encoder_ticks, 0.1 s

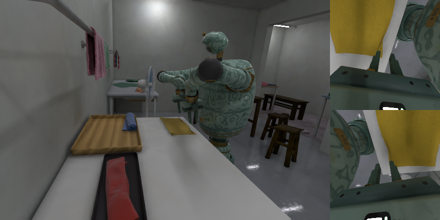R joints 92 30 -93 137 122 -104 49, 266 -87 68, -16 2 -99, 99 1 -16, 26. L joints 113 35 -114 141 118 -81 34, 268 127 69, -17 -2 -98, -98 -1 17, 26. Torso joints 297. Base. Camera 661 1030 386, -23 -94 -26, -97 22 6
3090,2393,987,3608,3438,862,2607,26,3329,2452,750,3650,3390,1129,2434,26,297,0,0,2048

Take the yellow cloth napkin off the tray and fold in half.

3091,2398,988,3608,3440,861,2602,26,3328,2451,751,3646,3393,1125,2422,26,297,0,0,2048
